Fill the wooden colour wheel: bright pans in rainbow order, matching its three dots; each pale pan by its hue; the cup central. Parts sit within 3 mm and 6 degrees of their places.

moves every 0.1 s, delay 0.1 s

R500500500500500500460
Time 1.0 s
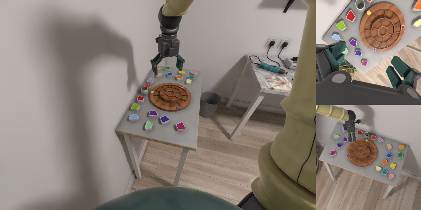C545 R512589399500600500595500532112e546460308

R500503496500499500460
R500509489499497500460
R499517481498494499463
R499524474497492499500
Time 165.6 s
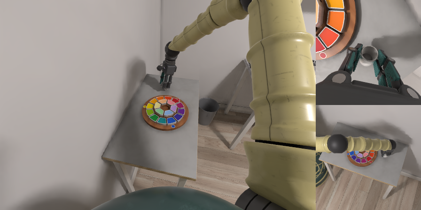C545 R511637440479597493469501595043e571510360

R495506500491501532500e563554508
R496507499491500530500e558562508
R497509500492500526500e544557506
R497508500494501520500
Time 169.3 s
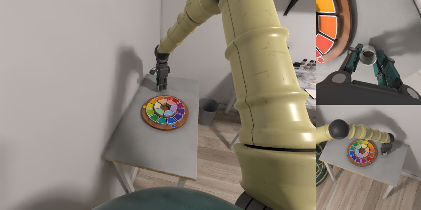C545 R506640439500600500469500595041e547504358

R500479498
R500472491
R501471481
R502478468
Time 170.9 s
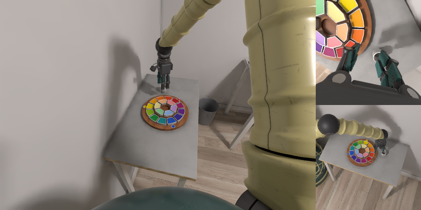C545 R508626426500600500469501595056e551490347

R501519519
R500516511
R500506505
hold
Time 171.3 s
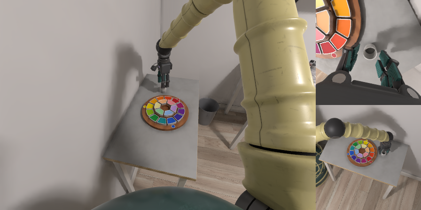C545 R509632435500600499469501595056e551498353

hold
hold
hold
hold
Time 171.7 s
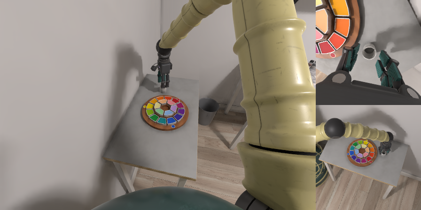C545 R509632436500600500469500595056e551498353

hold
R499502501
R499505503
R499509502
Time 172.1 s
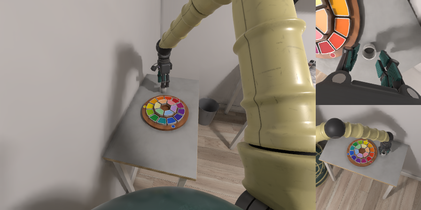C545 R509632436500600500469500595056e550498353

R500512501
R500516501
R500517501
R500512500
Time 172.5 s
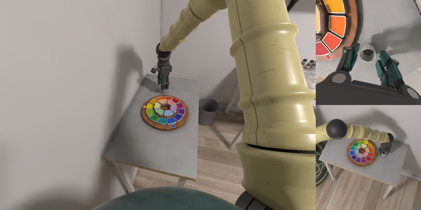C545 R508637437500600500469500595056e549501356

R500505499
hold
hold
R500500500500500500478
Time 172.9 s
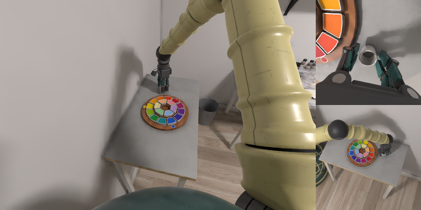C545 R508641437500600500469500595056e549503357

hold
hold
hold
R499498500
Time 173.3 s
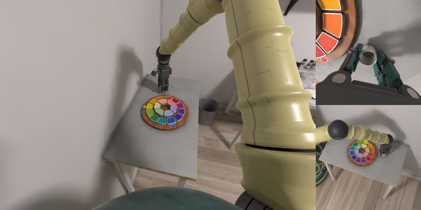C545 R509641437500600500469500595041e549503357

R499489500
R500479498
R500472491500500500490
R500470482
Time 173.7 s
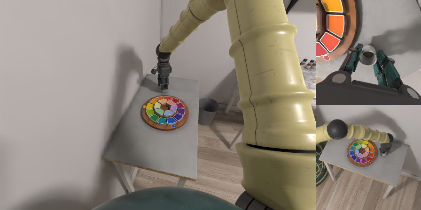C545 R508637437500600500469500595041e550500355

R501477470500500500500
R502486459
R502494452
R501497449
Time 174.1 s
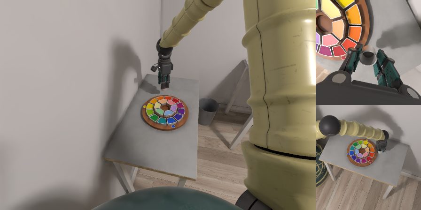C545 R509627425500600501469499595041e552489346

R502499448
R502500448
R502501453
R501502461
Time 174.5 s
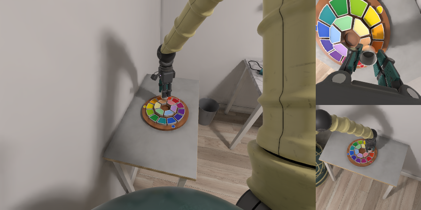C545 R510627403500600501469499595041e552478335

R500502471
R500503481
R500502490
R500502496
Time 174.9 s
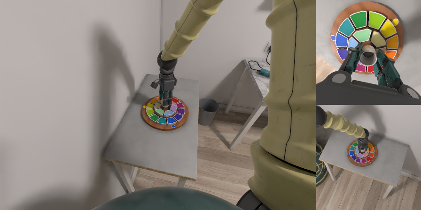C545 R511628389500600500469500595041e551474330

hold
hold
R500500500
hold
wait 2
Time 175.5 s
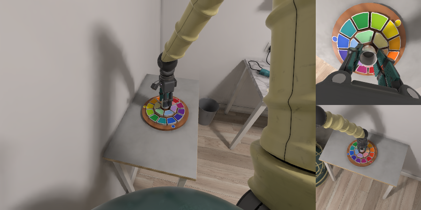C545 R511629388500600500469500595041e551474330

R500503500
R501507501
R501509501
R500509501
R499510500
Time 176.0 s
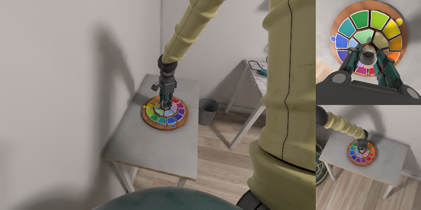C545 R511631389500600500469500595041e551475331

R499510500
R500506500
R501502499
hold
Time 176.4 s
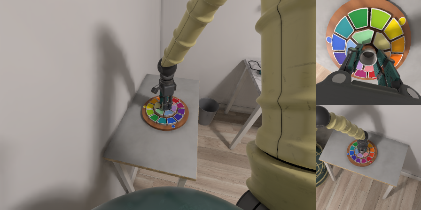C545 R511635389500600500469500595041e549477334

hold
hold
R499501500500500500514
hold
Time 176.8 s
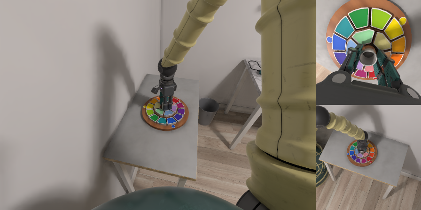C545 R511635389500600500469500595042e549477334

R500500500
hold
R500496500
R500490500
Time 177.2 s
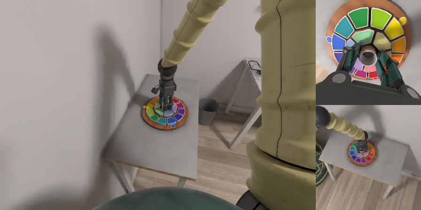C545 R511635389500600500469500595055e549477334

R500482499500500500535
R499474498e506486483
R499469495
R499465489
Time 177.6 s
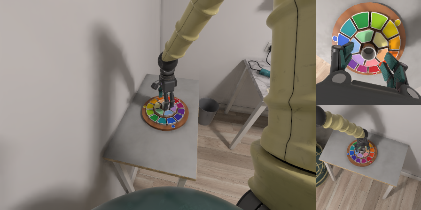C545 R511626388500600500469500595089e551473329

R499465482
R499468476
R498474475
R498480478
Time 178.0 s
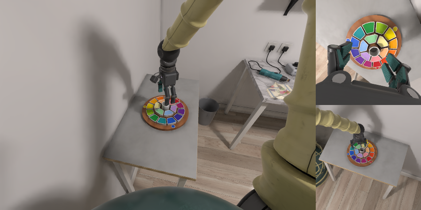C545 R511612380500600500469500595090e556465317

R499488484
R500494490
R499497496
hold
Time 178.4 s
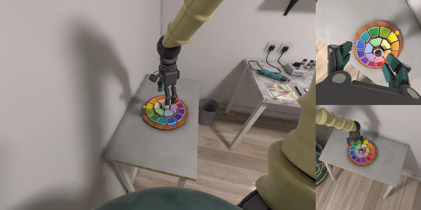C545 R511607374500600500469500595090e558460309

hold
hold
R500500500
hold
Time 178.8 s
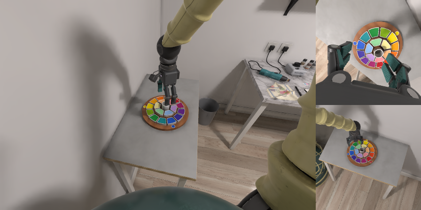C545 R511607374500600500469500595090e558460308

hold
hold
hold
hold
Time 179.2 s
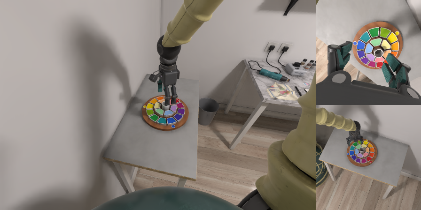C545 R511607374500600500469500595090e558460308

done
